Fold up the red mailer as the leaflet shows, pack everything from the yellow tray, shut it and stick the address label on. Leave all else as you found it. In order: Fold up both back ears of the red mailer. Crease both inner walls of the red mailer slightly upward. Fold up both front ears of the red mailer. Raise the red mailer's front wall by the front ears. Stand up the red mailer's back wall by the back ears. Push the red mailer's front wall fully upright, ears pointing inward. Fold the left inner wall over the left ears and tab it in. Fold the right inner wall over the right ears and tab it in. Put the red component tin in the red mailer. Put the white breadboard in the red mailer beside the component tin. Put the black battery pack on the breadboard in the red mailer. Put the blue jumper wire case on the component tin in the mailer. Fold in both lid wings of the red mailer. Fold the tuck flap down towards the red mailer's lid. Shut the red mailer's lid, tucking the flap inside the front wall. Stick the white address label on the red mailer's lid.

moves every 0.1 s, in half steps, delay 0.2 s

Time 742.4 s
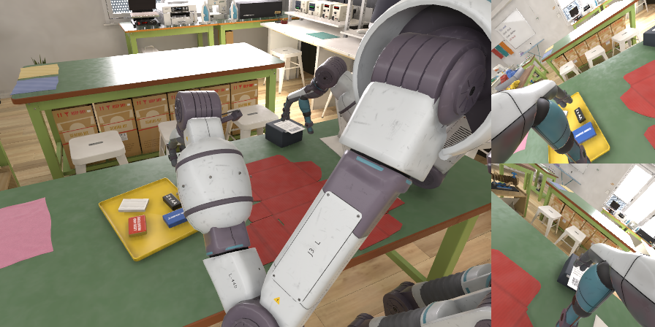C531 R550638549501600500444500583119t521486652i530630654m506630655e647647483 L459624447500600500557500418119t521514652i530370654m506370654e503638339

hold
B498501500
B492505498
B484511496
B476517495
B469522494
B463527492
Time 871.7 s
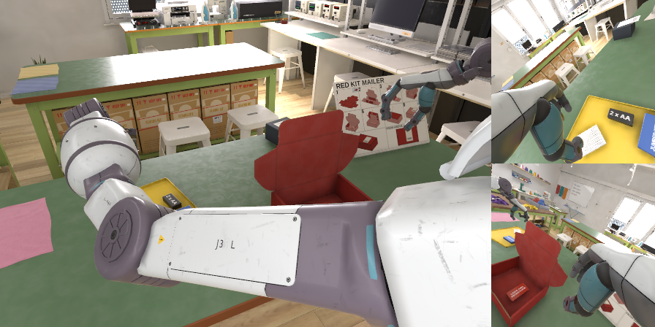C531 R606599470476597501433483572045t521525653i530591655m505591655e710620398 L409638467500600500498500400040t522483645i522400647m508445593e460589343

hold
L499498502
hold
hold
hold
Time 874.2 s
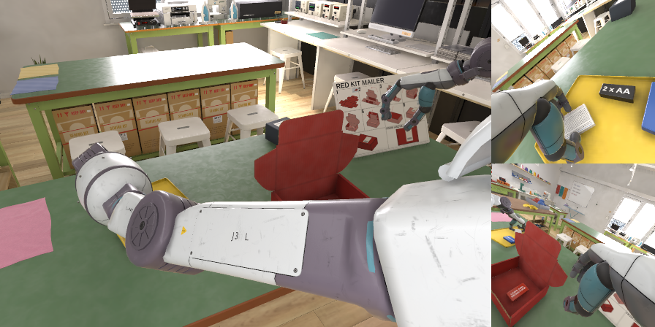C531 R606599470476597501433483572045t521525653i530591655m505591655e710620398 L406668466500600500498500400031t524477635i524407637m508445593e467592352

Lt500500502i500501500
Lt499498502i500503500m500501497
Lt500498501m500501496
L498502499t500497499i500503498m501500496
L498494499m501500496
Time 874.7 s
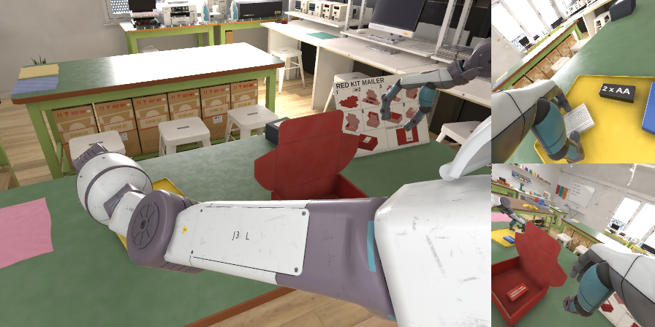C531 R606599469476597501433483572045t521525653i530591655m505591655e710620398 L407668466500600500498500400029t524476636i524408636m508446591e468592352

L500482500m500500497
L500470500t500496498i500504499m500500497
L500462500t500495498m500500497
L503450499
L505438498t500494499i501506499m500499497
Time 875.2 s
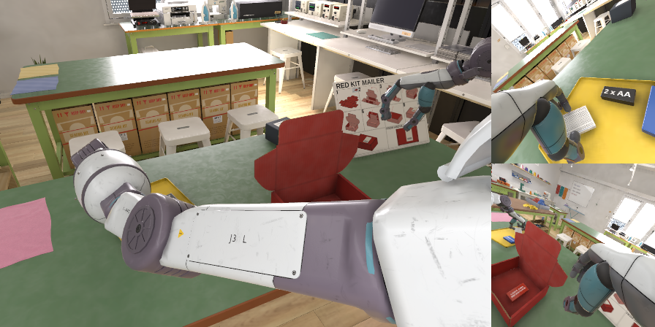C531 R606599470476597501433483572045t521525653i530591655m505591655e710620398 L406664466500600500498500400029t524476635i525408635m509446585e466592350

L521432491500502500500
L540432479501506498500t500494498m500499497e471510442
L570446465501514498500
L594462453499522497500t501493498m500500497
L612478445499524497500
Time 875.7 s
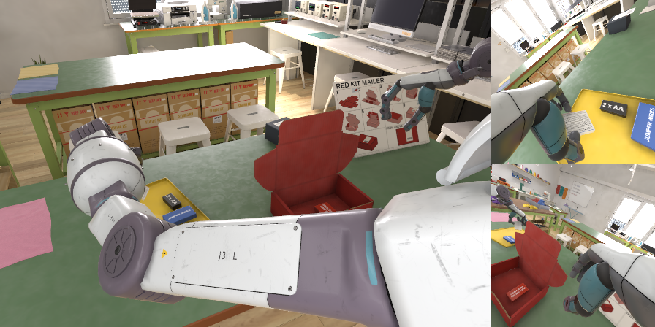C531 R606599470476597500433483572045t521525653i530591655m505591655e710620398 L412647464499600500495500400029t524476635i525408636m509444581e461594340

L617482443499524497500
L620486442499526497500
L621486442500526496500
L621486442498526495500e492516443
L620486442498526495500e493510448
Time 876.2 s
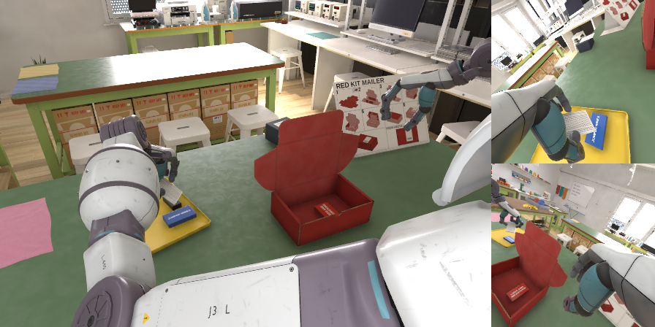C531 R606599470475597500433483572045t521525653i530591655m505591655e710620398 L442641450498600501474500403029t524476635i525408636m509445579e457603319

L620486442497526497500
L621484442499526497500
L621486442499526497500
L620488446497526497500
L620490463497526497500
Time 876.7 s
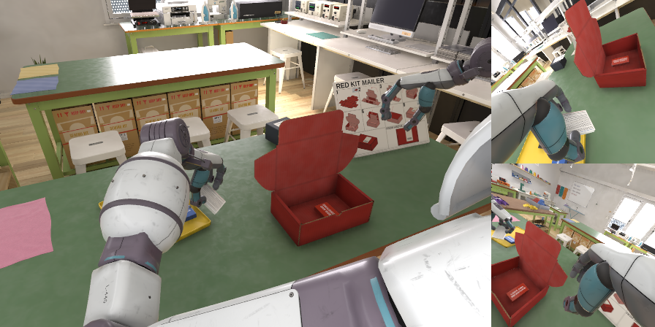C531 R606599470476597500433483572045t521525653i530591655m505591655e710620398 L474637435498600501453500412029t524476635i525408636m509445579e456606305

L621494483497528497500
L621498509499534497500
L622500533499538497500
L622504550499538497500
L619504558499538497500
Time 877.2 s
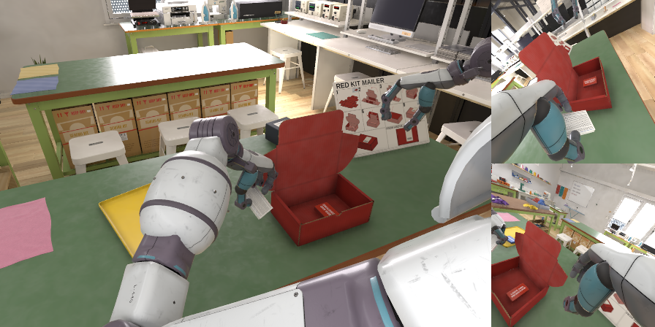C531 R606599469476597501433483572045t521525653i530591655m505591655e710620398 L505635430499600500431500427029t524476635i525408636m509445579e459610306

L616510556499538497500
L607514551500536500500
L585532540500528500500
L561550530501520498500
L535574516
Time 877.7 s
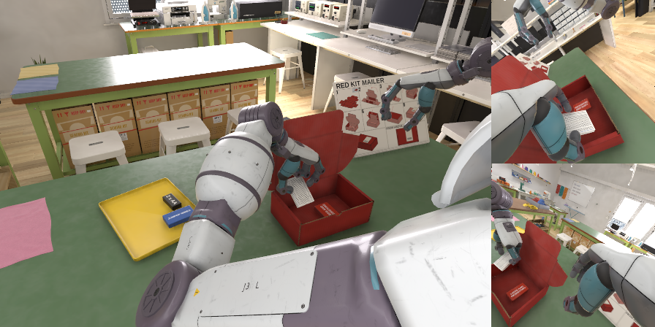C531 R606599470476597501433483572045t521525653i530591655m505591655e710620398 L535638444500600499411499455029t524476635i525408636m509445579e472614333

L515586506
L502588501
L500580500502500501500
L501568498
L500556500
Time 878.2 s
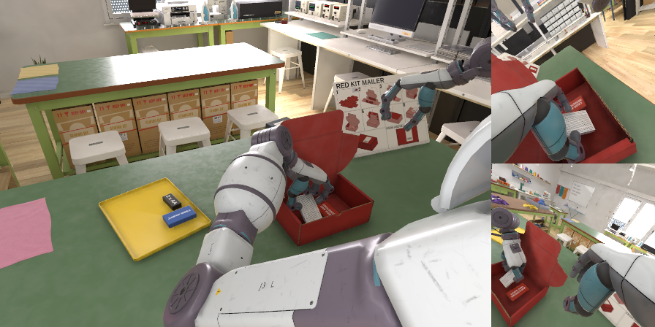C531 R606599469476597501433483572045t521525653i530591655m505591655e710620398 L542658447500600499408500460029t524476635i525408636m509445579e481620337

L500532500
hold
hold
L498506499
Lt500495498i501505499
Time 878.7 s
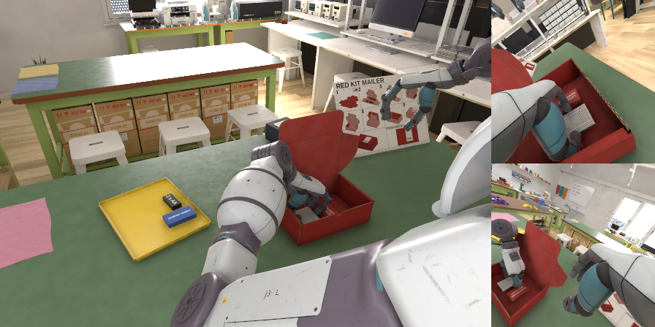C531 R606599469476597501433483572045t521525653i530591655m505591655e710620398 L542667447501600500408501460029t524476635i525408635m509445579e483623335

L498502499t500498500i500502500
L500498500t500500501i500499500
L500494500t500501502
L500486500t498501503i500498501
L498460499t498503505i498496506m500501503
L498434499t497506510i497494511m500500507
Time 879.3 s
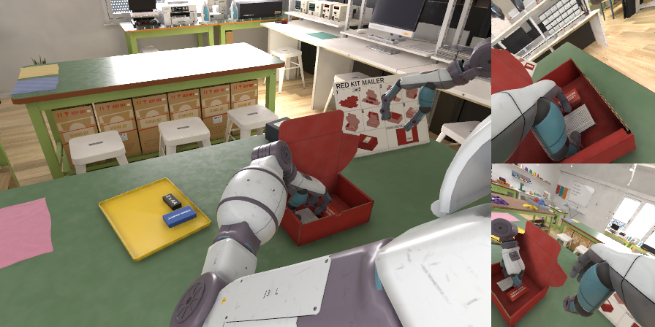C531 R606599470476597501433483572045t521525653i530591655m505591655e710620398 L542667447500600500408500460030t524477636i525408635m509445579e483623335

L499416502t496504507i498498508m500500507
L500408500t500503504i499497505m500500508
L500402500t500501501m500500507
L500408500t501501500m500500506e480464524
L500442500
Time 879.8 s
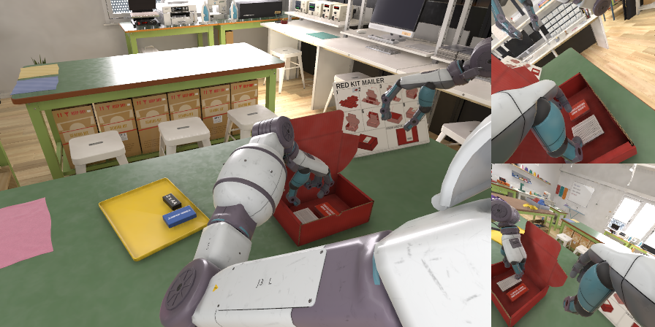C531 R606599470476597501433483572045t521525653i530591655m505591655e710620398 L542647447500600500408500460039t521483646i522401646m509445588e480618338

L500478500
hold
hold
hold
hold
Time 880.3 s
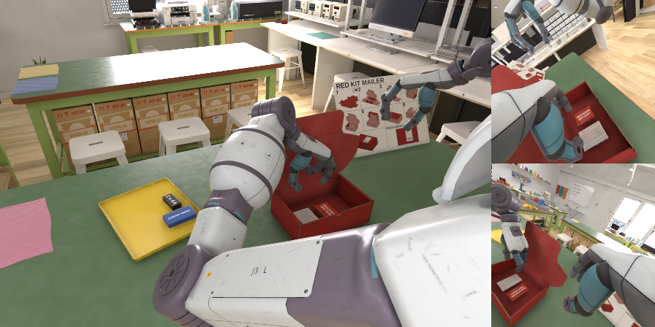C531 R606599470476597501433483572045t521525653i530591655m505591655e710620398 L542637447500600500408500460040t522483646i522400647m509445593e477613341

hold
L501502498
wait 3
Lt500501501i500499501m500500501
Lt501507504i501495504m499499514
Lt502517507i504481508m498486539
Lt500524506i506476506m497450556
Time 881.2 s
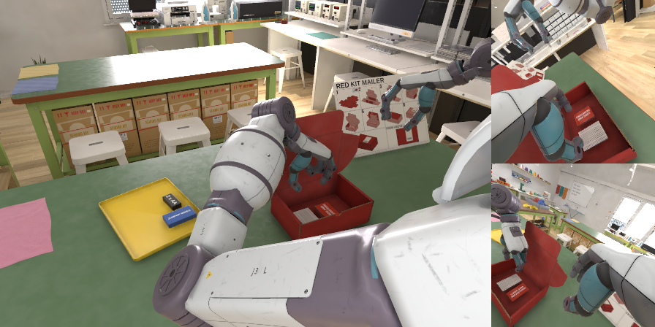C531 R606599470476597501433483572045t521525653i530591655m505591655e710620398 L542637447500600500408500460041t522484646i522399648m509445594e477614341

Lt497521502i506480501m498435544
Lt499513499i505490499m499448519
Lm500474501
Lm500486499
Lt500501500i500499500
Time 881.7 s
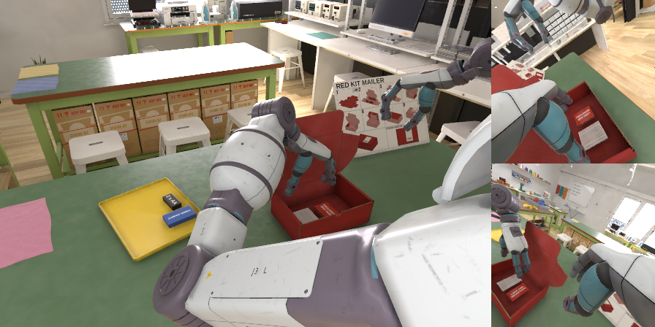C531 R606599470476597501433483572045t521525653i530591655m505591655e710620398 L542637447500600500408500460116t521512652i529372654m506381655e477614341

L485500494502498501500t500494501i500506501m500506500
L442498473506496502500t500490501i500510501m500513500
L399494450507494503500t500487501i500512500m500512500
L380492438509492504500t500489501i500510500m500509501
L380494440509492504500i500510500m500509500
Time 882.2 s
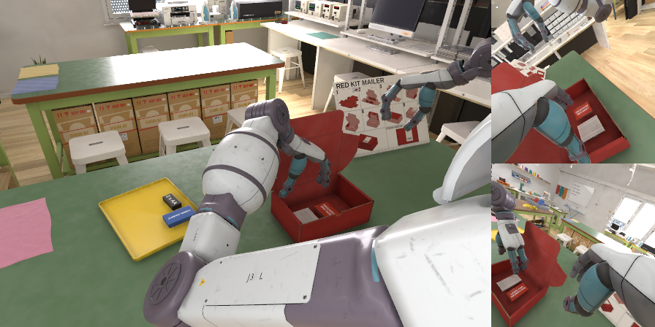C531 R606599470475597500433483572045t521525653i530591655m505591655e710620398 L534637444499600502409500459107t522507653i530379655m506382654e474613337

L384496444507494503500i500510500m500511500
L385496453507492505500t499499498i500511500m500511500
L386496473507492505500t500495499i500511500m500511500
L387500497505492504500t500492499i500506500m500505500
L391502530502494501500t500490500i500505500m500505500
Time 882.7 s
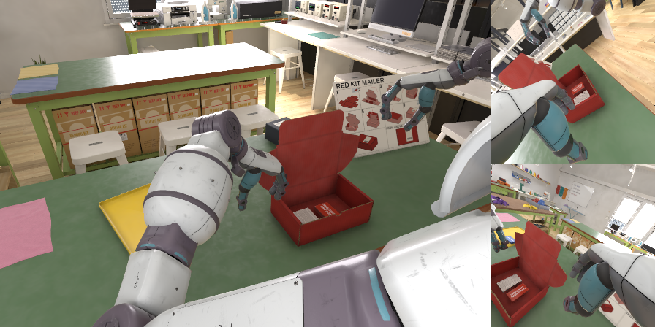C531 R606599470475597501433483572045t521525653i530591655m505591655e710620398 L503635429494599510412500452080t521497654i530396654m506397655e459609311

L394504557499494502500t500490500i500504500
L397506576499494502500t500499500i500501500m500501500
L397506582499492502500t500497500i500503500m500502500
L398504585501492503500t500499500i500501500m500501500
L398502585501494503500t500495500
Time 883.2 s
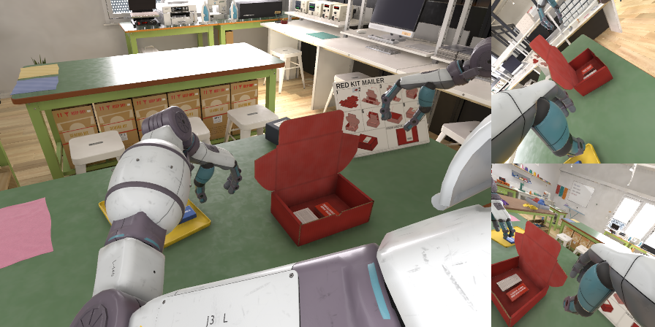C531 R606599470476597501433483572045t521525653i530591655m505591655e710620398 L474636441494599511415501447063t522486653i530403654m506403654e456604313

L396504584501494503500t500499500
L399504583501492503500t500495500i500503500m500501500
L405504579500492504500t500498500i500501500m500499500
L420502567500494504500t500497500i500501500m500501500
L448500544i500499500m500499500
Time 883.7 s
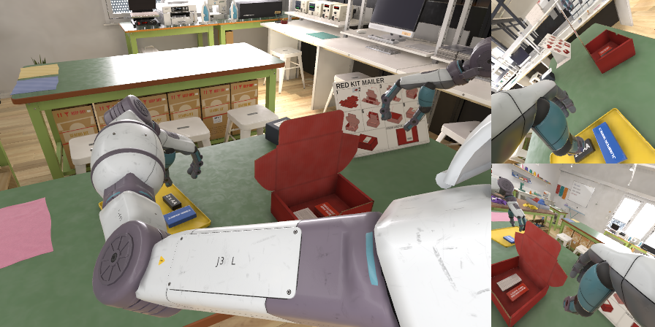C531 R606599470476597501433483572045t521525653i530591655m505591655e710620398 L447637461494599511419501442056t522481653i530405654m506405654e460595337

L476500523i500499500
hold
hold
L500500500501498503500
hold
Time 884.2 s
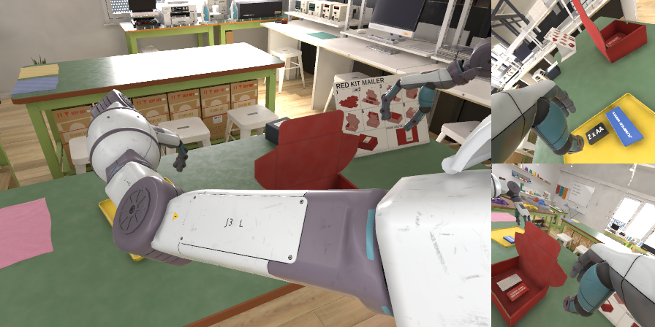C531 R606599469476597501433483572045t521525653i530591655m505591655e710620398 L437638469493599511420500441055t522480653i530405654m506404654e464586352

hold
hold
L502544501m500501500
L504584500t500496500i500504500m500504500e515520506
L504602500t500497500i500502500m500501500
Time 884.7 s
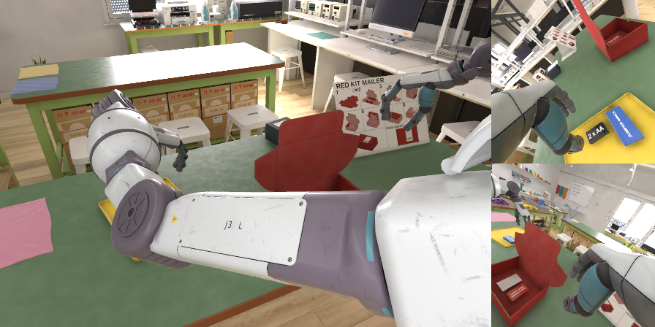C531 R606599470476597501433483572045t521525653i530591655m505591655e710620398 L437638470492599511420500440055t522480653i530405654m506404654e464587351

L500586500t500493500i500504500m500502500
L503578499t500499500i500501500m500502500
L502562501t500498500i500502500m500502500
L500534500t500501500i500500501
L500512500i500500501
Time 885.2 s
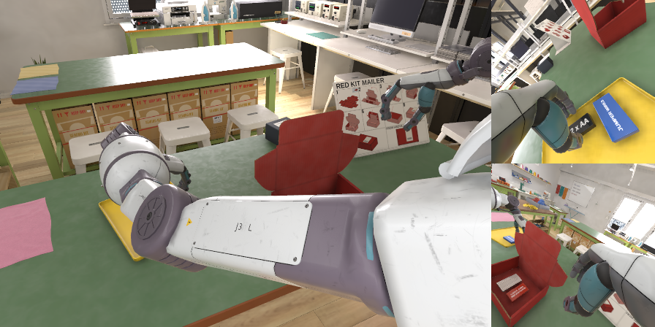C531 R606599470476597501433483572045t521525653i530591655m505591655e710620398 L438662469492599511420500440046t522475653i530409654m506408654e469592354

Li500499500
L500502500
Lt500498500i500504499m500502500
Lt500495500i500505500m500505500
hold
Lt499495500i500504500m500505500
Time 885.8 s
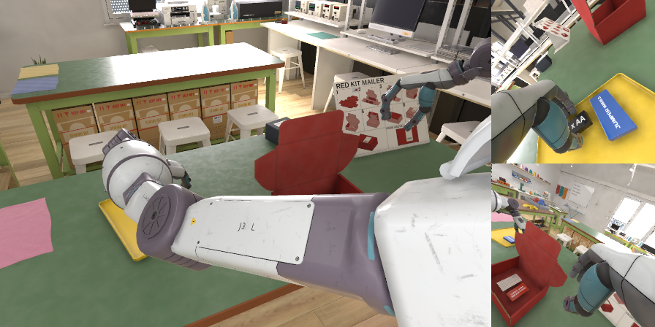C531 R606599469476597501433483572045t521525653i530591655m505591655e710620398 L438664469492599511420500440045t522475653i530410655m506409654e471593355

Lt499496500i500505500m500505500
Lt500496500i500505500m500505500
Lt500496500i500505500m500505500
Lt500501500i500506500m500500499
Lt500496499i500503499m500501499
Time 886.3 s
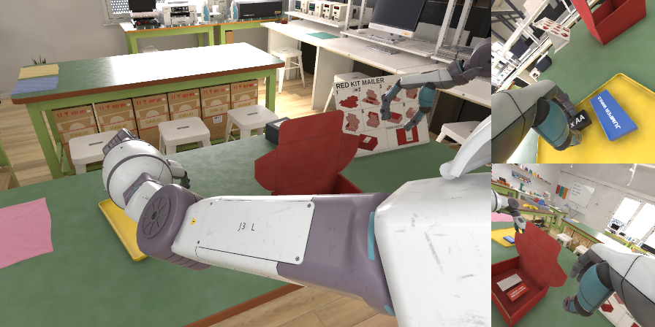C531 R606599469476597501433483572045t521525653i530591655m505591655e710620398 L438664469492599511420500440032t521469653i530417655m506417655e471593355

Lt501490498i500505498m500502499
Lt502484496i500507497m500504499
Li500508498
Lt501486497i500509498m500505499
hold
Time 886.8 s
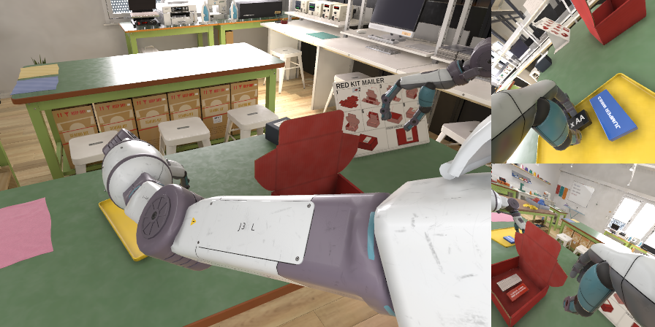C531 R606599470476597501433483572045t521525653i530591655m505591655e710620398 L438664469492599511420500440029t521467653i530418654m506418654e471593355

hold
hold
L500470500
L503438497
L515418489
L532426474500502500500e464508443
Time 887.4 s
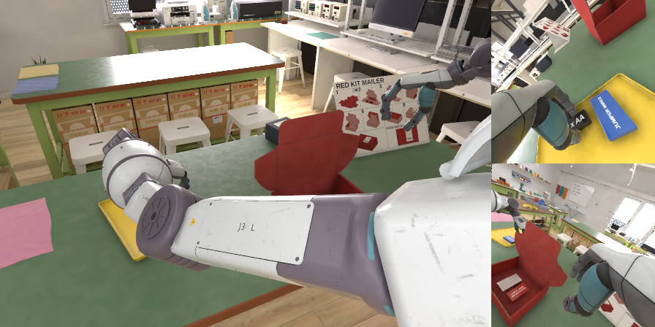C531 R606599470476597500433483572045t521525653i530591655m505591655e710620398 L438663469492599511420500440028t521467653i530419655m506418654e470593354

L554440455501504498500
L574454439499506497500
L591472426499508497500
L599476423499508497500
L602482420499506497500
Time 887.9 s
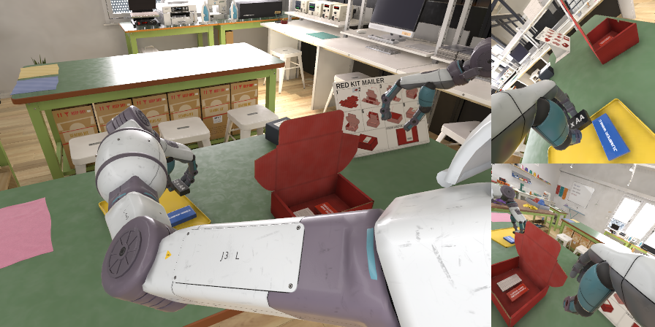C531 R606599470475597500433483572045t521525653i530591655m505591655e710620398 L448645461491599511419499442028t521467653i530419655m506418654e461597337

L603480418499506497500e483522418
L601482417500508496500e485516423
L600482419498508495500
L603484429497508497500
L606486443499508497500
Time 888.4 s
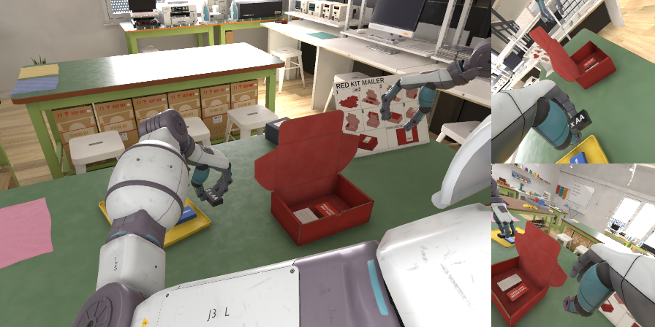C531 R606599469475597500433483572045t521525653i530591655m505591655e710620398 L475639440491599513416499447028t521467653i530419655m506418654e457604314

L609490470499508497500
L611496496497508497500
L615500526497508497500
L617504546499508497500
L617504557501508498500
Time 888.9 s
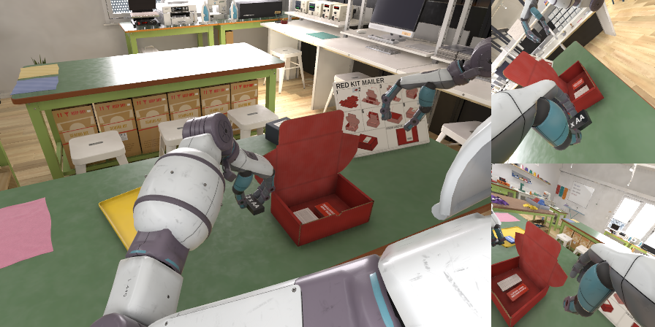C531 R606599469476597501433483572045t521525653i530591655m505591655e710620398 L503635429492599512412499452028t521467653i530419655m506418654e458608308

L616508554500508500500
L604516547500508500500
L587528541501506498500
L559550530503504499500
L536566518
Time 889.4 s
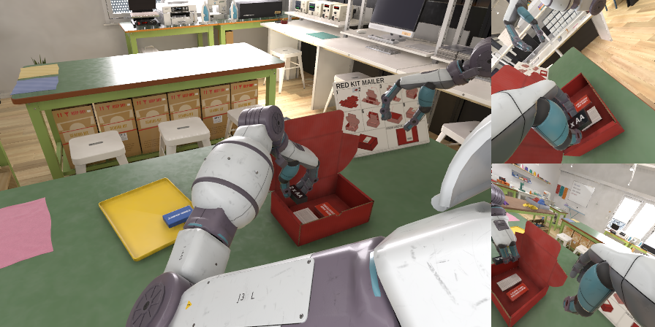C531 R606599470476597501433483572045t521525653i530591655m505591655e710620398 L533638442494599512409499459028t522467653i530419655m506418654e471615330

L517574507
L504574500
L501566498
L500554500m500506498
L500530500
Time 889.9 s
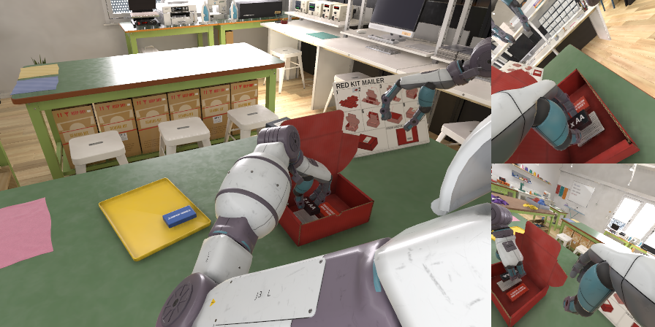C531 R606599470476597501433483572045t521525653i530591655m505591655e710620398 L542654447495599512408500460028t522467653i530418655m506418654e479621332

hold
L499502497500500500500
L498500499
L500500500t500490498i500506499m501504499
Lt500497499i500502499m500501499
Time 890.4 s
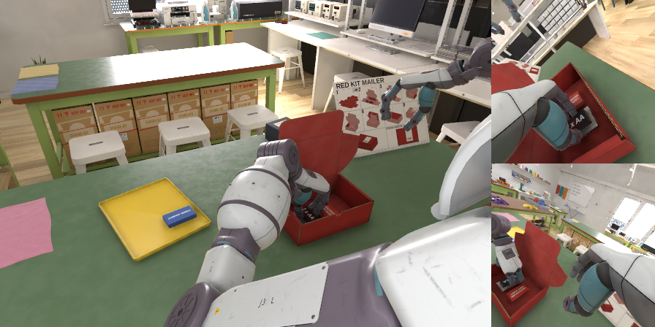C531 R606599470476597501433483572045t521525653i530591655m505591655e710620398 L542662447495599513408500460028t522467653i530419655m505418654e480624330

Lt500501500i500499500m500499500
L500498500
Li500499500m500499500
Lt500501500i500499500m500499500
Lt500503500i500497500m500497500
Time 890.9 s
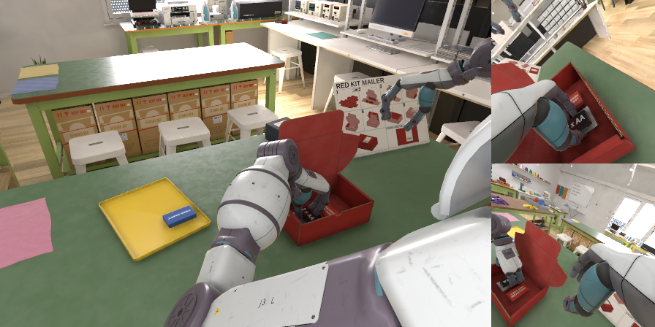C531 R606599470476597501433483572045t521525653i530591655m505591655e710620398 L542661447495599513408500460031t521469653i530417655m506417654e481624330

Lt500507500i500493500m500494500
Lt500509500i500491500m500491500
Lt500510500i500489500m500489500
Lt500510500i500489500m500489500
Lt500510500i500489500m500489500
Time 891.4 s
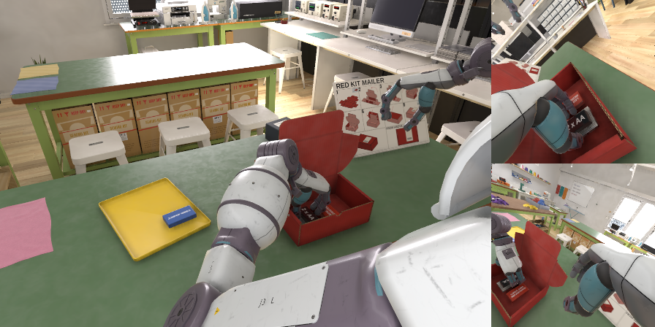C531 R606599470476597501433483572045t521525653i530591655m505591655e710620398 L542661447495599513408500460048t521476653i530408655m506409654e480624330

hold
hold
hold
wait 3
L500494500
L500472500
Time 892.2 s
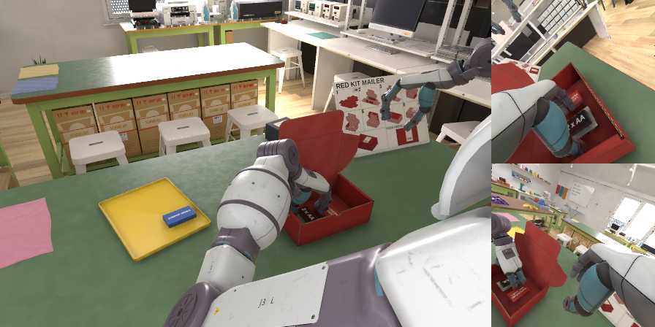C531 R606599470476597501433483572045t521525653i530591655m505591655e710620398 L542661447495599513408500460071t521488653i530396655m506396654e480624330

L500444500
L498426499
L494420498
L480424492498494499500
L460436482498484499500
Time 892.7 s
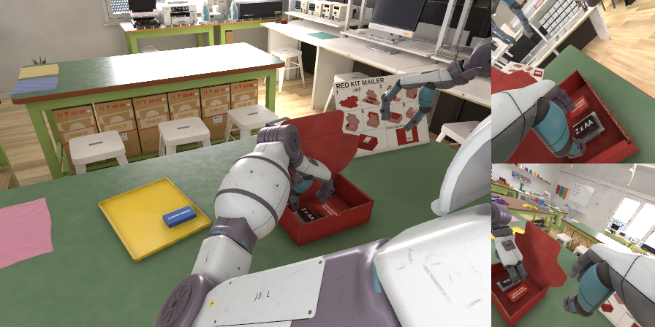C531 R606599470476597501433483572045t521525653i530591655m505591655e710620398 L542649447495599513408500460071t521488653i530396655m506396654e478621332

L433456469496468499500
L411474459497454497500
L395486450497446497500
L387492447495444496500
L385494448495444496500
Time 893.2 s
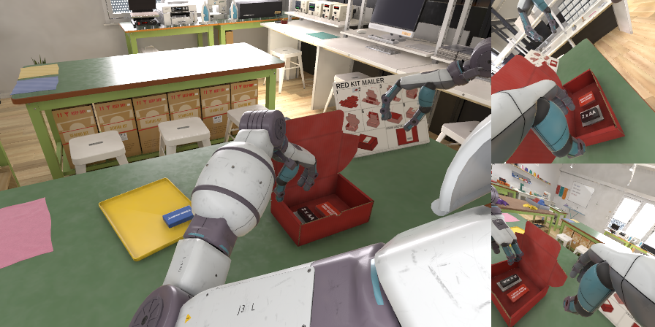C531 R606599470475597500433483572045t521525653i530591655m505591655e710620398 L526636439493599510422501437071t521488653i530396655m506396654e470616324

L386496455497444497500
L388498473498444499500
L390500496498444499500
L392504522497444501500
L395506543497442501500
